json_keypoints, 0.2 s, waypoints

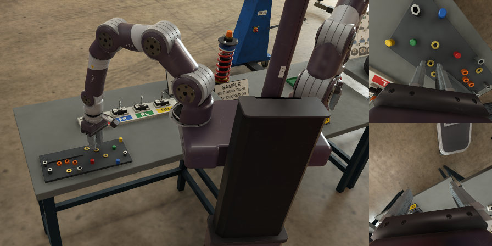R 269 -365 229, 0 0 -100, 0 100 0, 94. L 267 503 45, 0 0 -100, -77 64 0, 27. Base. Camera -859 378 1013, 78 -15 -60, -12 -99 9
{"right": {"points": [269.7, -365.0, 348.9, 269.4, -422.1, 229.0, 269.4, -308.1, 228.9]}, "left": {"points": [267.2, 502.7, 165.0, 248.7, 517.7, 45.1, 285.2, 487.6, 45.0]}, "base": [0.0, 0.0, 0.000]}

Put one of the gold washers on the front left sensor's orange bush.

{"right": {"points": [269.6, -365.1, 348.9, 269.3, -422.1, 228.9, 269.3, -308.1, 228.9]}, "left": {"points": [267.9, 501.5, 165.1, 249.4, 516.5, 45.2, 285.9, 486.4, 45.1]}, "base": [0.1, 0.3, 0.000]}
